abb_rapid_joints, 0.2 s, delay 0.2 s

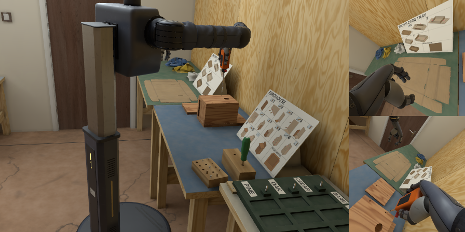R joints 88 18 -88 59 105 -57 -31, 668 -18 354, 1 0 -100, 39 92 0, 36, tips 16 21 124, 20 72 126, 4 72 125, -13 71 121, -28 68 109. L joints 76 66 -84 89 60 -59 47, 601 433 286, -6 0 -100, -96 -27 6, 40, tips 15 -19 124, 24 -74 125, 7 -75 126, -10 -40 66, -22 -39 59. Torso joints 859. Base. Camera -699 -1107 723, 63 68 -39, 75 -66 6
T_ROB_R: MoveAbsJ [87.8,18.0,-87.5,58.9,105.0,-57.3,-31.3], vmax, fine, tool0;
T_ROB_R: g_MoveTo 35.7;
T_ROB_R: Set_thumb [16.0,21.3,124.2];
T_ROB_R: Set_index [20.1,72.1,125.6];
T_ROB_R: Set_middle [3.9,71.9,125.2];
T_ROB_R: Set_ring [-12.5,71.3,121.3];
T_ROB_R: Set_little [-28.1,68.1,109.1];
T_ROB_L: MoveAbsJ [76.3,66.4,-84.0,89.0,60.2,-58.8,46.6], vmax, fine, tool0;
T_ROB_L: g_MoveTo 39.7;
T_ROB_L: Set_thumb [15.1,-19.5,124.5];
T_ROB_L: Set_index [23.7,-73.7,125.2];
T_ROB_L: Set_middle [6.6,-74.6,125.6];
T_ROB_L: Set_ring [-9.8,-40.5,66.1];
T_ROB_L: Set_little [-21.6,-39.3,59.3];
Set_torso [858.6];
Set_base [0.0,0.0,0.0];

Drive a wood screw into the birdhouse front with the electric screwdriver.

T_ROB_R: MoveAbsJ [87.2,17.0,-86.7,55.8,106.4,-58.8,-33.3], vmax, fine, tool0;
T_ROB_R: g_MoveTo 20.7;
T_ROB_R: Set_thumb [16.5,56.3,111.3];
T_ROB_R: Set_index [20.2,49.4,119.3];
T_ROB_R: Set_middle [4.5,61.3,122.0];
T_ROB_R: Set_ring [-12.1,66.1,120.0];
T_ROB_R: Set_little [-28.0,68.0,109.1];
T_ROB_L: MoveAbsJ [76.3,66.5,-84.0,89.2,60.1,-58.8,46.6], vmax, fine, tool0;
T_ROB_L: Set_thumb [15.1,-19.0,124.4];
T_ROB_L: Set_index [23.7,-73.9,125.2];
T_ROB_L: Set_middle [6.5,-74.7,125.6];
T_ROB_L: Set_ring [-9.8,-40.5,66.3];
T_ROB_L: Set_little [-21.6,-39.4,59.0];
